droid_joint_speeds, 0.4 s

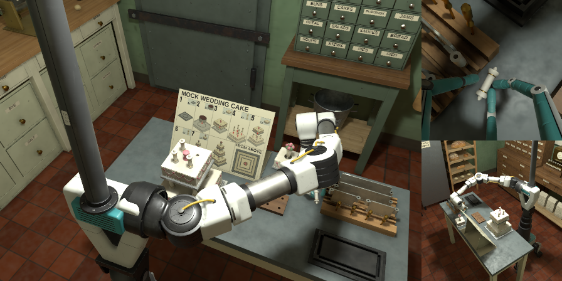R joints 106 51 -125 61 -87 93 89, 541 -519 20, -37 -31 -88, -19 95 -26, 19, tips 0 -31 199, 8 4 200, -8 4 200. Torso joints 261. Base. Camera -327 -438 1098, 66 26 -70, 35 -94 -3

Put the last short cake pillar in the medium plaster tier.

[-0.04, 0.02, 0.08, 0.00, -0.05, 0.02, 0.00, 0.89, 0.000, 0.000, 0.000, 0.000, 0.000, 0.000, 0.000, 0.000, 0.000, -0.003, 0.000, 0.000, 0.000]
